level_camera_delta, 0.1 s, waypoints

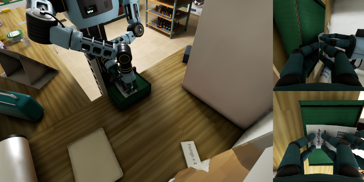R -77 566 503, 0 100 0, -61 0 79, 13, tips 19 -15 131, 19 14 131, -19 15 131, -19 -15 131. L -123 558 559, 55 42 -73, 25 -91 -33, 0, tips 19 7 130, 19 -5 130, -19 -5 130, -19 7 130. Base. Camera 656, -5 76 65, 100 6 0

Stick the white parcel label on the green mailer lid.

R499507501500500500501t500500500i500501501m500500500r500500500 L500499499500500500501t500492496i500510495m500512494r500485492 B500500500
